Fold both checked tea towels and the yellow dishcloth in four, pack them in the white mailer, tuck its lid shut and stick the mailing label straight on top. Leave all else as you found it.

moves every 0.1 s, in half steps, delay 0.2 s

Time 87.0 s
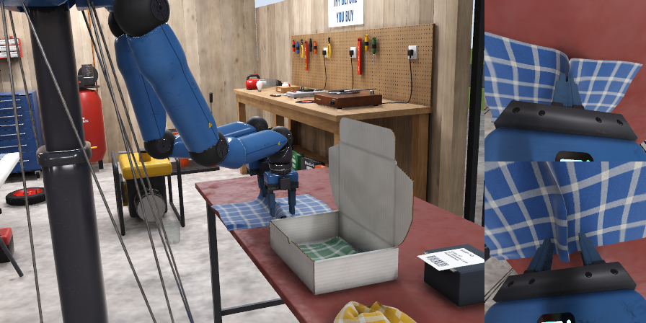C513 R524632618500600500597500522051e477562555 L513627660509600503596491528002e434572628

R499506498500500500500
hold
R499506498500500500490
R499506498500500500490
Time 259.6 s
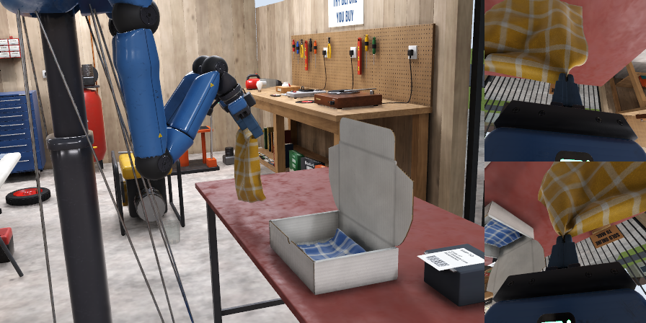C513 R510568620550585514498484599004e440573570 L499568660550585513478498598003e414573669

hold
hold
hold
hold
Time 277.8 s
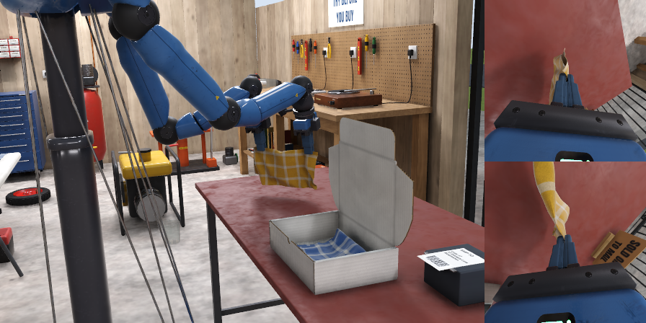C513 R552594673512597522547475584002e485549608 L512594695512597521547475585003e432570674

hold
hold
hold
hold
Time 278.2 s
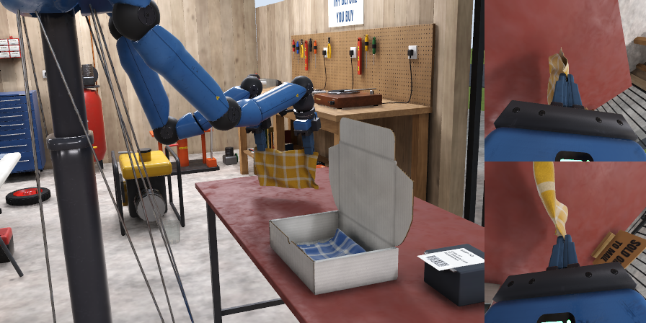C513 R552594672512597522547475585002e485549608 L512594695512597522547475585003e432570674

hold
hold
hold
hold
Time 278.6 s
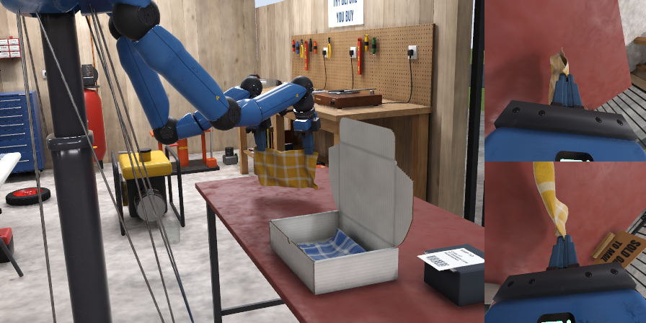C513 R552595672512597522547475585002e485549608 L512594695512597522547475585003e432570674

hold
hold
hold
hold
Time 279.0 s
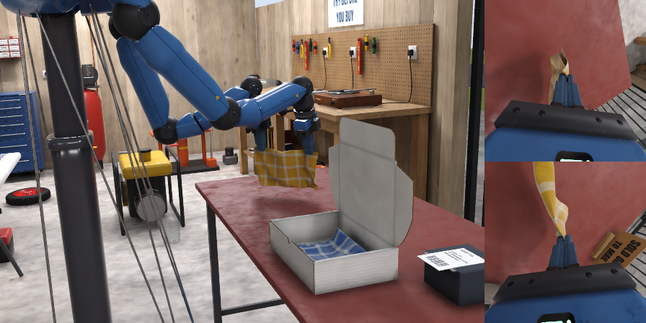C513 R552595672512597522547475585002e485549608 L512595695512597522547475585003e432570674

hold
hold
hold
hold
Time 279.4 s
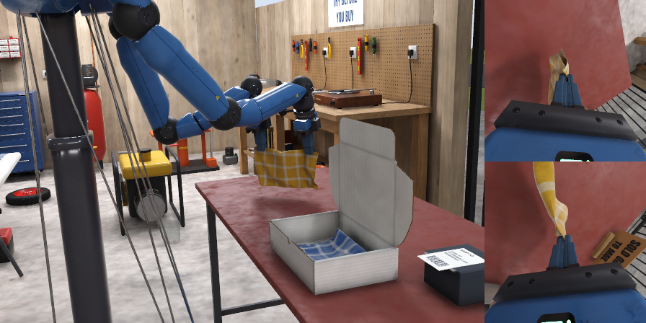C513 R552595672512597522547475585002e485549608 L512595695512597522547475585003e432570674

hold
hold
hold
R494524490 L494524490
R486546477 L486546477
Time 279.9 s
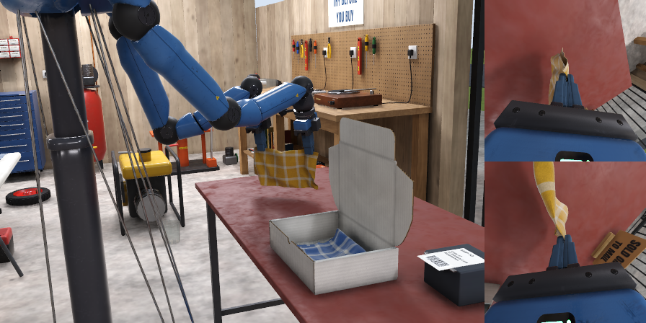C513 R552595672512597522547475585002e485549608 L512595695512597522547475585003e432570674

R482550466 L480550467
R477544460502502499500 L477544460502502499500
R473540452505500496500 L472540451505502496500
R469538448506500495500 L468538446506500495500
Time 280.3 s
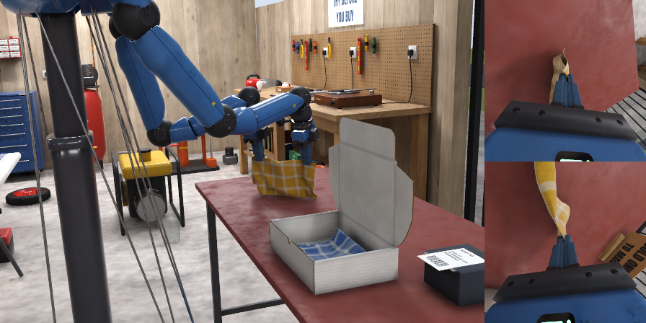C513 R549604667512597522547475584002e481553604 L509604689512597522547475584003e427571673

R467540444507500496500 L469540445507500496500
R468542443509500495500 L469542445509500495500
R469544445512500493500 L469544445512500493500
R469546445515500493500 L468544446514500491500
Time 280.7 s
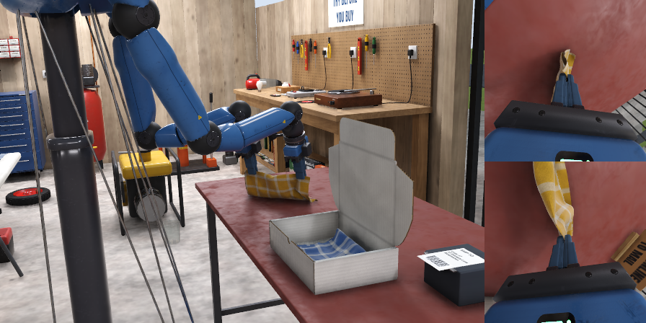C513 R542612655515595527546469583002e471563593 L503613677515595527547469583003e417573670

R471546446515500493500 L468544446512500493500
R469544448512500493500 L469544448512500493500
R472540451510500494500 L472540451510500494500
R474536454509500495500 L474536454507500496500
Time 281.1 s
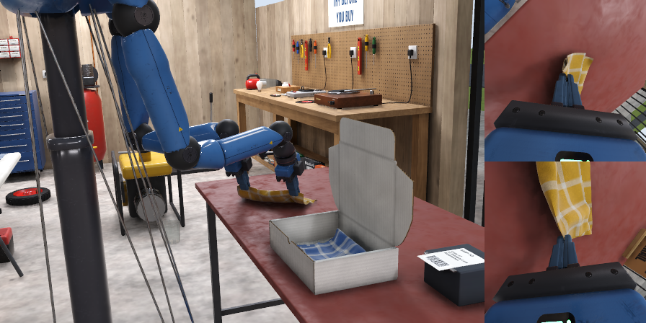C513 R536623643520591536544458579002e457570581 L496623665521591537544458579003e409573671

R477532460505500496500 L478532461503500497500
R480526467503500497521 L480526467502500499521
R489514481 L489514481
hold
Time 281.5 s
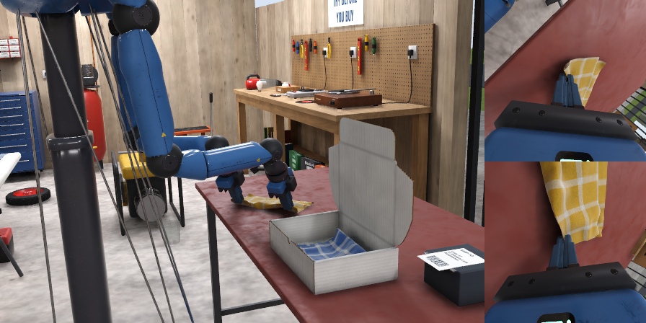C513 R530630633523588541543453577002e446573573 L490630656523588542543452577003e407573671

L500500500
hold
hold
hold
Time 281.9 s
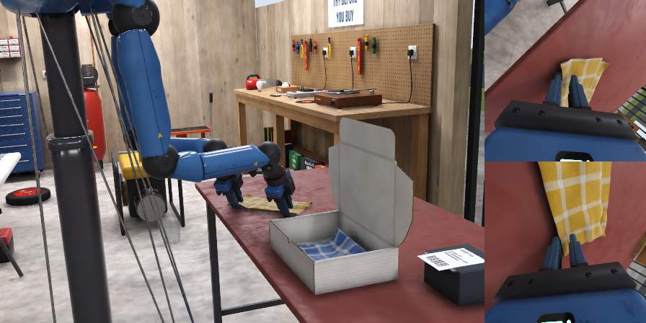C513 R529631632524588542543452577023e444573571 L489632654523588542543452577023e407573671

hold
R493476488497496500500 L496474493498504501500
R485452479493492498503 L497452487497510503503
R478448480485480497500 L507448496495522507500
R473456483476468494507 L522456513493536511507
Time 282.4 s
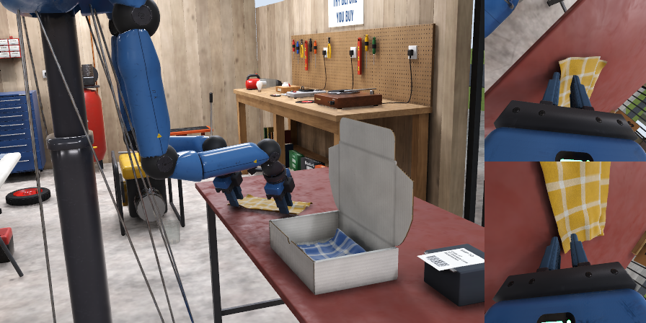C513 R528628630523588541541453578023e443573571 L489628653524588540545453576024e407573671

R476460486471460493500 L532460526490544513500
R475464489468456493504 L537462532489546515504
R476466494465452493500 L542464535487552516500
R475468498464446491504 L545468535489556517503
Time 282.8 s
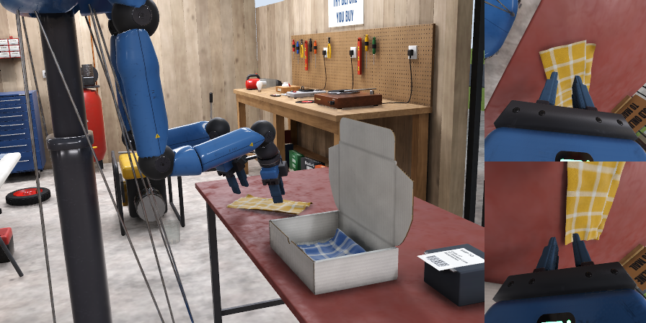C513 R522617626518594527513470595034e442573571 L495617657525593525572464560035e406573671

R474468503466444494500 L547470534491558518500
R472470510472444497503 L550470531493560516503
R473472517476442499500 L553472529497562515500
R472476523478440502503 L555474525499562514503
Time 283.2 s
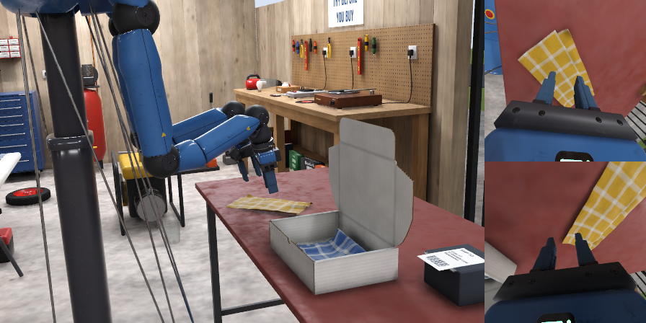C513 R516610627516598510471495596041e445573574 L506610665520598507595479525041e417573670

R472476529482438507500 L556476521499562514500
R471478534484438508503 L558478519502564514503
R472478539488436505500 L559478518503564513500
R475480536494440502500 L555478516502560512500
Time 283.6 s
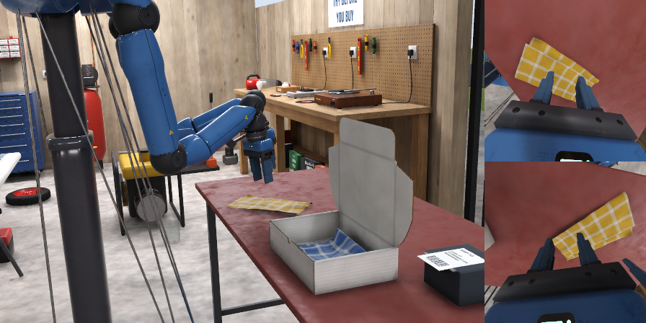C513 R510605633510600502431506572047e449572579 L518605670510599499597490477047e435569671

R485488523497464503500 L533484511501536507500
hold
R497498500
R499498498502500499500
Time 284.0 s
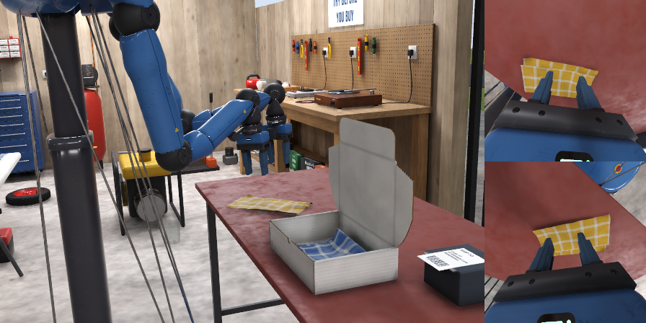C513 R507602638508600501413506549047e451571582 L526602672504600497587496451047e447564672

hold
hold
hold
hold
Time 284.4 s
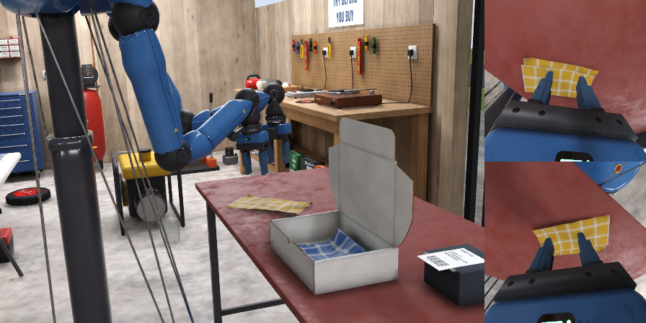C513 R506602638508600501413507549047e451571582 L526602672504600498587495451047e446564672

R501542510503500503500 L492542491494502505500
R504584520507500505500 L485584482489502512500
R504598520507500505500 L483598483489500512500
R504594517505500503500 L486592486491500511500
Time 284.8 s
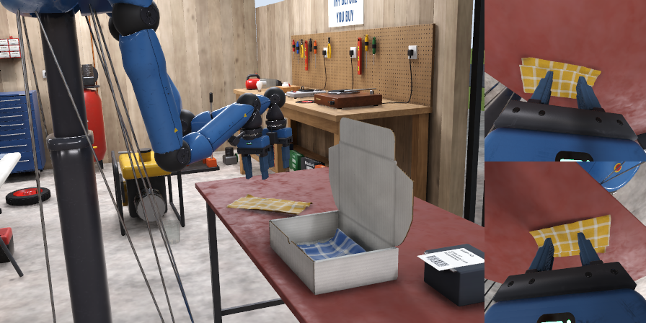C513 R507611640506600503413504549047e450571581 L524611670499600493587497451047e445565672

R503584513504500502500 L489582491494500508500
R501570507504500502500 L495568494495500504500
R500550503 L497550497
R500534500 L497534500
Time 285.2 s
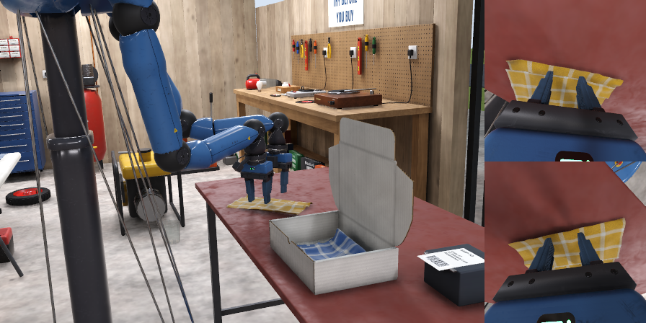C513 R508630643504600506413500549047e450571581 L522630668493599488587500451047e446564672

R500518500 L498516501
hold
R499506498500500500490 L498506501500500500490
R500506497500500500490 L500506500498500501490
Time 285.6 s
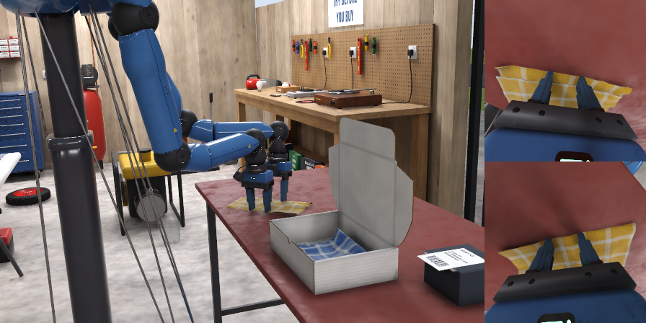C513 R508634643504600507413500549047e450571581 L522634668494599488587499451046e447564672

R499506498500500500490 L497506500500500503490
R499506498497500500490 L497506500500500500490
R500506500497500500490 L497506500500500500490
R500506500500500500490 L498506501498500501490
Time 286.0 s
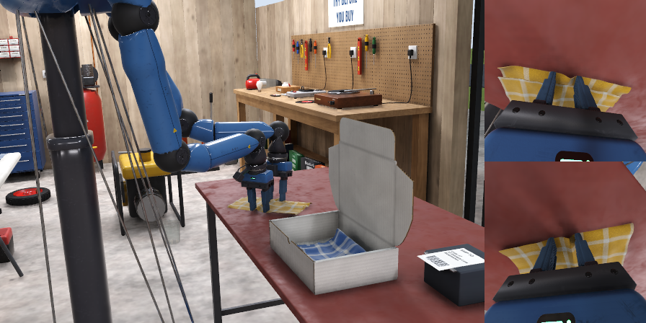C513 R508634643504600507413500549037e450571581 L522634668493599488587500451037e447564672

R502506499500500500490 L500506500498500501490
R500506497500500500490 L499506498500500500490
R500506497500500500494
hold
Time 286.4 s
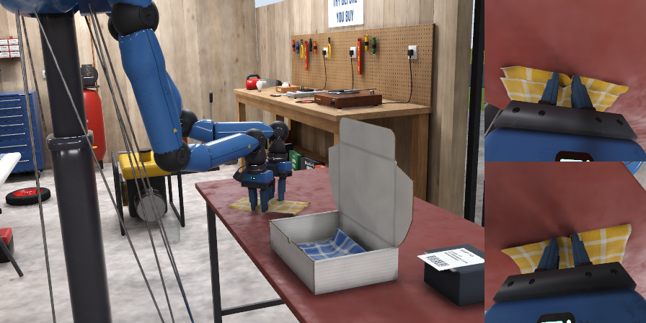C513 R508634643504600507413500549025e450571581 L522634668494599488587499451022e447564672

hold
hold
R500506500497500500490 L498506501500500503490
R500506500497500500490 L498506501500500503490
R500506497500500500494 L498506501500500500494
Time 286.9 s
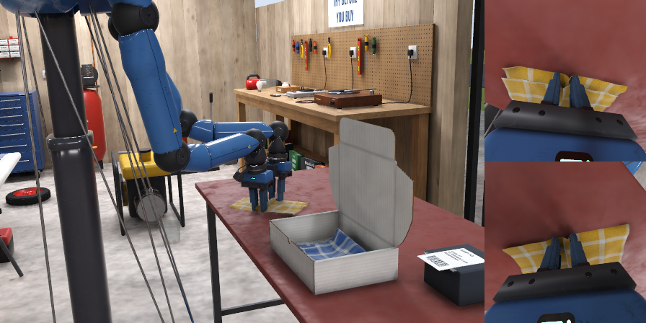C513 R508634643504600507413500549012e450571581 L522634668493599488587500451012e447564672

R500506497500500500494 L498506501500500500494
R500506497500500500495 L499506498498500501494
R500506497500500500495
R500506497498500501495 L498506501
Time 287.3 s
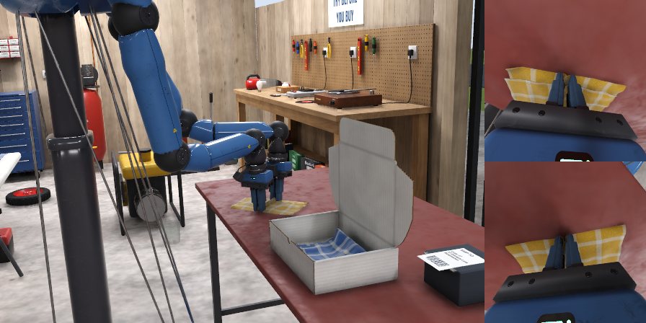C513 R508634643504600507413500549009e450571581 L522634668494599488587500451010e447564672

hold
hold
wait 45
R500476500499500498500 L497476500502500499500
R501446502 L496446498
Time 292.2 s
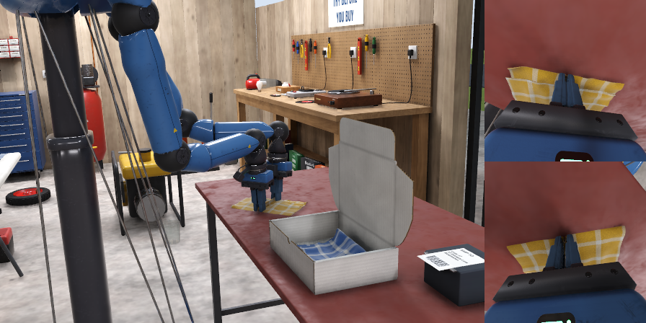C513 R508634643504600507413500549009e450571581 L522634668493599487587499451005e447564673

R501424502497500497500 L497424497502498496500
R496416498496500495500 L495414497502496493500
R489416493498494494500 L484416493504494492500
R483426486496488493500 L470426489502488490500
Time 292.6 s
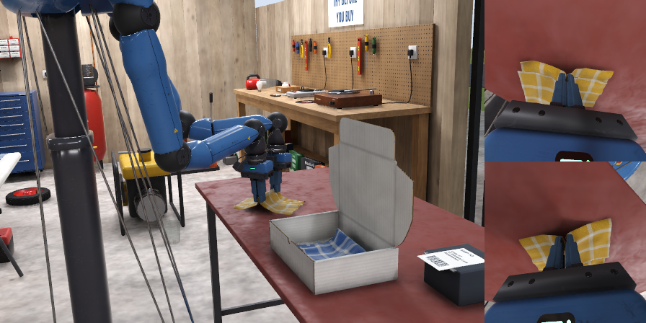C513 R508624643505600506413502549009e450571581 L522624668495599488587498451004e444565672

R474440478494482490500 L456438482501480489500
R464452473494476490500 L441450476500474487500
R455464465493470488500 L426464471501468486500
R448474457493466485500 L414476465500464484500
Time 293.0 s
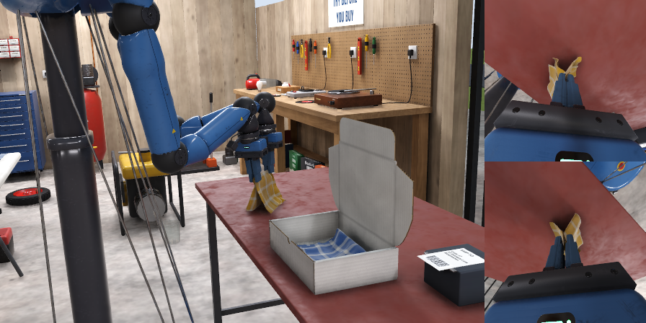C513 R504607640511599504409509541009e448572580 L516607665505599490591492460004e435569671

R449480454493464485500 L410480461500462484500
R450482453494462487500 L412480457498460486500
R458482449495460488500 L421482452498458486500
R470484442497458487500 L430484447498456486500
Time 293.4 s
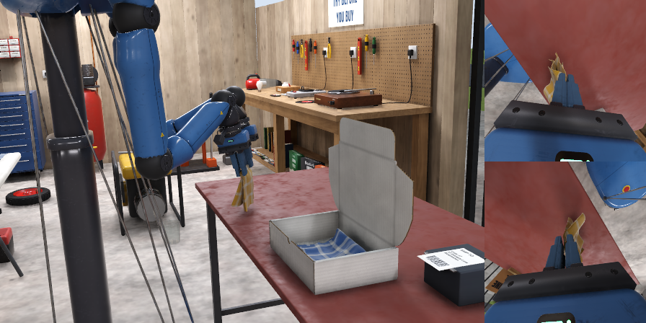C513 R492600630522597504403521513009e436573566 L495600657520598495597479489004e408573671

R485484435498456488500 L441484435500456487500
R495484431499458490500 L454484429499458490500
R500490456499474493500 L476490452501472494500
R501498486 L493498482
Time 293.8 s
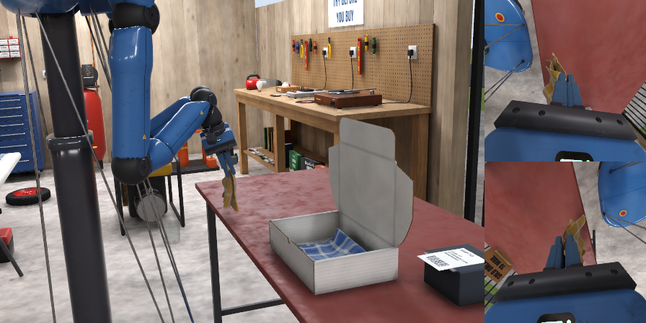C513 R487596619528595509406529484009e427572554 L482597646530595502594470517004e398573675

hold
hold
hold
hold
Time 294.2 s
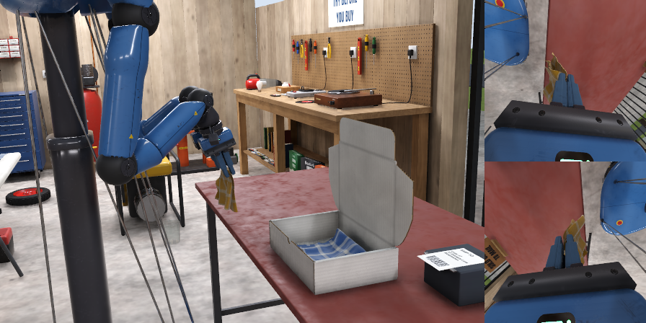C513 R487595613530595513409532474009e422570549 L479595639533594506590467528004e399573676

hold
hold
hold
hold
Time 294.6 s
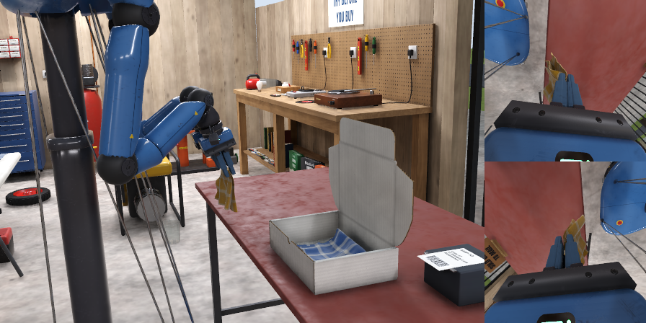C513 R487595613530595512409532474009e422570549 L479595639532594506590467528004e399573676

hold
B500496500
B500489500
B500482499
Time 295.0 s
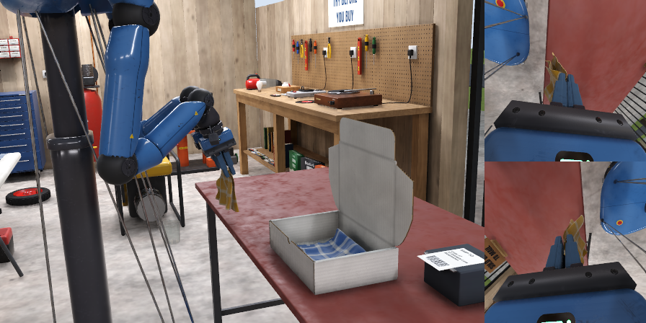C513 R487595613530595512409532474009e422570548 L479595639532594506590467528004e399573676

L503500495500500500500 B500477499
B500470499
L500498497 B501464499
B501459499
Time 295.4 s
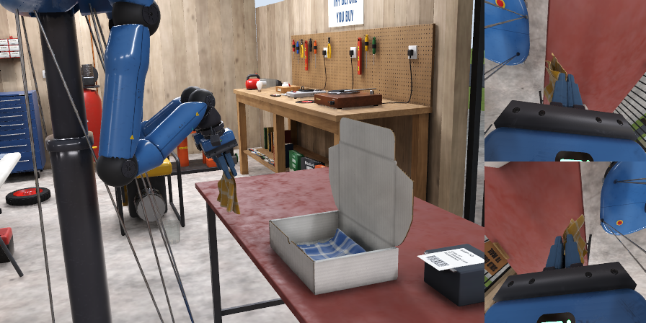C513 R489595605530595512409532474009e425570539 L481595631532594505590467528004e402573666

B500456499
B500452499
B501448499
B501445499
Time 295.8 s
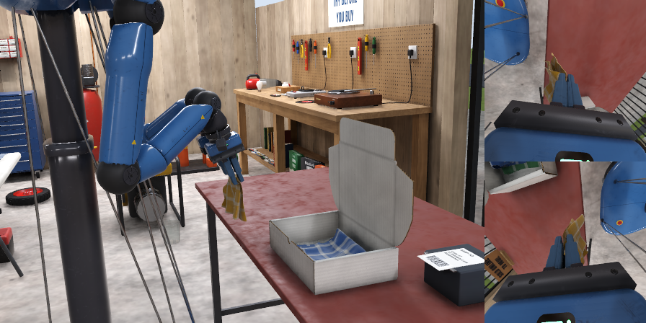C513 R495595587530595512409532474009e430570520 L487595613532594505590467528004e408573647

B500444498
B500444498
B500444499
L498500501 B500444499
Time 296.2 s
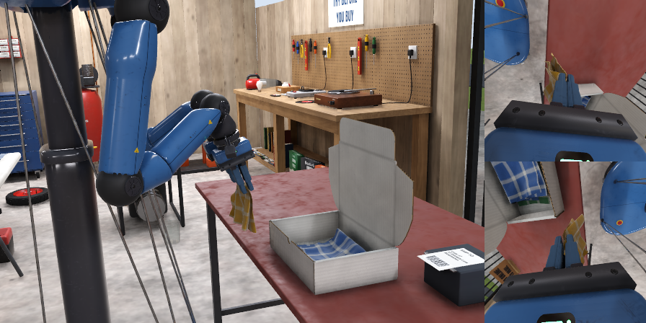C513 R501595566530595512409532475009e435570502 L493595592532594505591467527004e414573630

B500446499
B501449499
B501453498
B500456498
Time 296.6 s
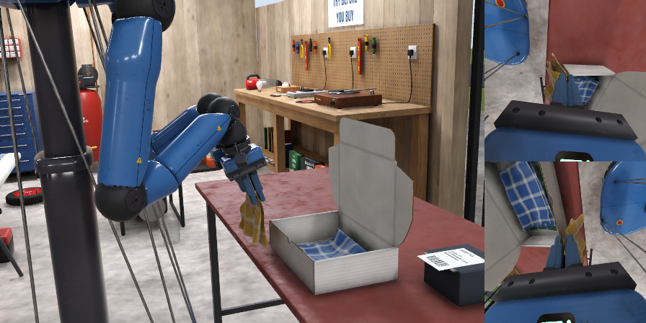C513 R508595539530595512409532475009e443570473 L501595565532594505591467527004e422573601

B500461499
B500467500
B500473499
B500478499
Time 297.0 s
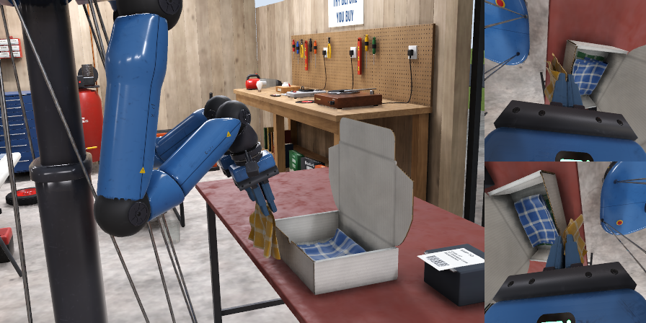C513 R514595520530595512409532475009e448570456 L506595547532594505591467527004e428573584

B501485500
B500492500
hold
hold
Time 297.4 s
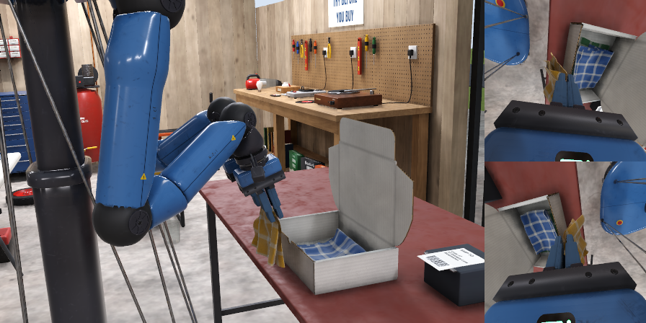C513 R516595512530595512409532476009e450570450 L509595539532594505591467526004e429573578

hold
hold
hold
hold
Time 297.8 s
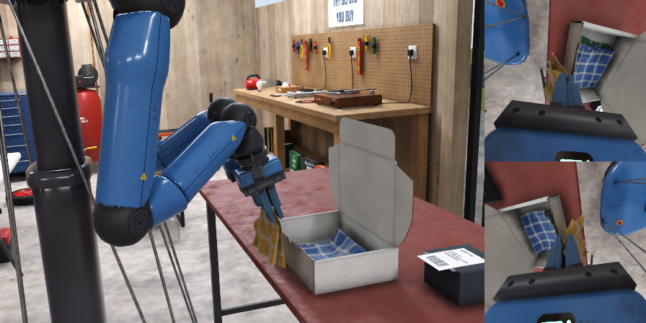C513 R516595513530595512409532475009e450570449 L508595539532594505591467527004e429573577

hold
hold
hold
hold
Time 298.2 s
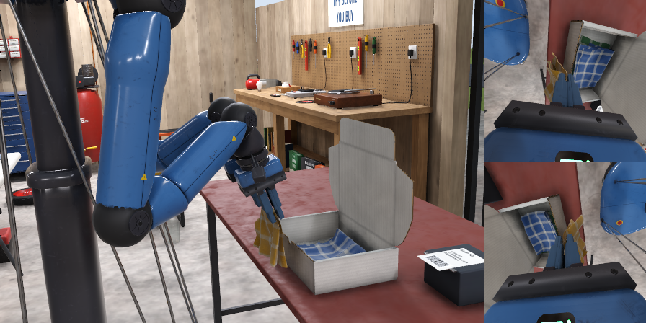C513 R516595512530595512409532476009e450570449 L509595539532594505591467526004e430573577

hold
hold
hold
hold
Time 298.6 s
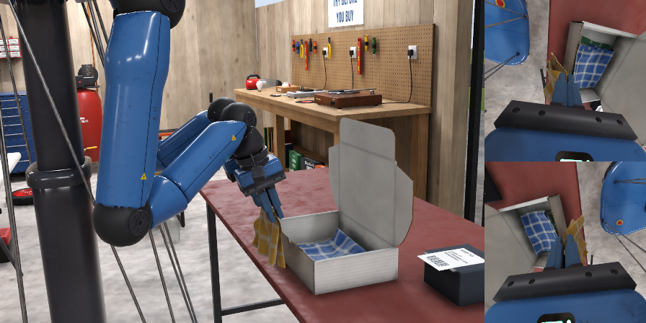C513 R516595512530595512409532475009e450570449 L509595539532594505591467527004e430573577

hold
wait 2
R531504518500498503500 L531504518500498503500
R564510536 L561512535
R576518541500498503500 L572518542500498503500
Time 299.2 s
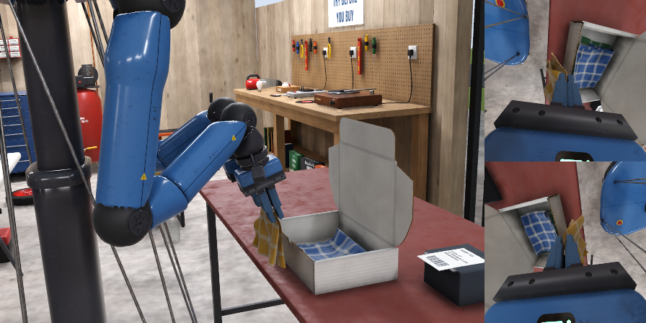C513 R517595513530595512409532475009e452571452 L509595539532595505591468526004e431573576

R573524538500498503500 L570524538500498503500
R571530532 L570530530498498501500
R567536524 L566536526
R565540521 L565540521
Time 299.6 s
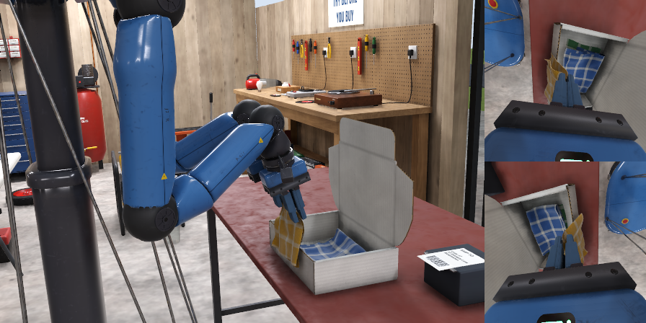C513 R533600521527596512408529474009e463573465 L525600548529595505591470528004e439573571

R565542521 L566544520
R565542519500498497500 L566544520
R562542518 L562542518500500497500
R554540518502500496500 L555538516502500496500
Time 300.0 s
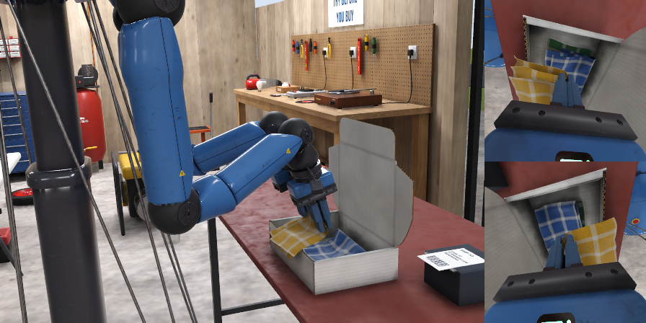C513 R548609526527595512408530473009e472573472 L540610553529595505591470529004e449573569

R546536514 L546536514502500496500
R535534510501500494500 L535534510502500496500
R528532508501500494515 L526532507502500496520
R514520504 L515520503
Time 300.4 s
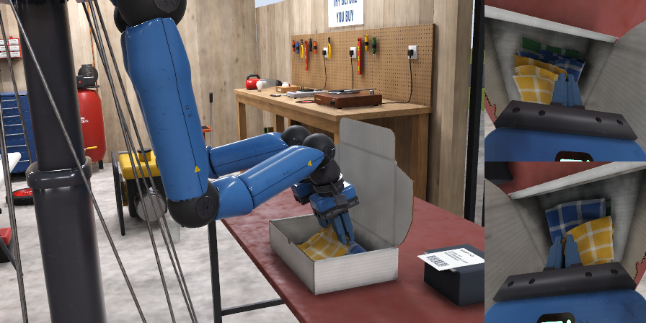C513 R560618530529595513409532473009e478572477 L551618556531595506590469529004e455571568

R504504502 L506504501500500497500
hold
hold
hold
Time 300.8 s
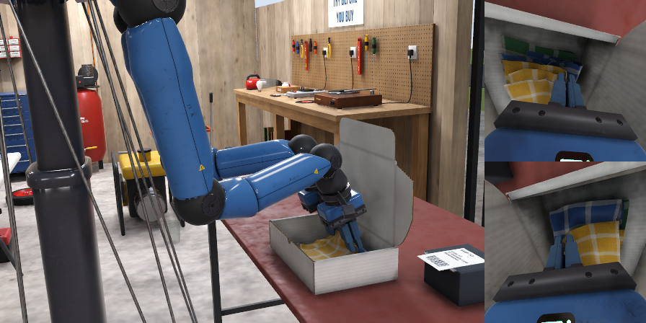C513 R562622531531594513409533473009e479572477 L554622557533594506590467529015e456571568

hold
hold
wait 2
R488474495 L489474499
R477450488 L475448498501500502500
